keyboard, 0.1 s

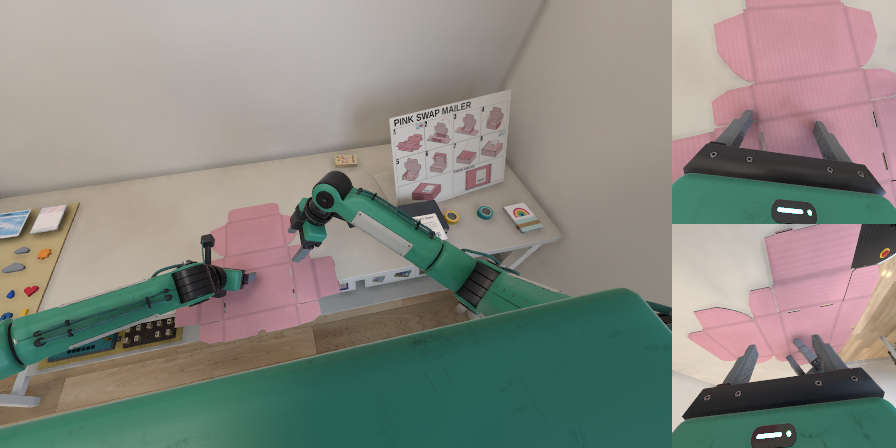R -107 643 386, -48 87 -10, 21 0 -98, 80. L -279 730 340, 7 86 51, 99 -1 -12, 90. Base. Head -12 55. Camera 1548, 0 82 57, 100 0 0

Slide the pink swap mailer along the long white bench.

L> d1 r12 s3 x20
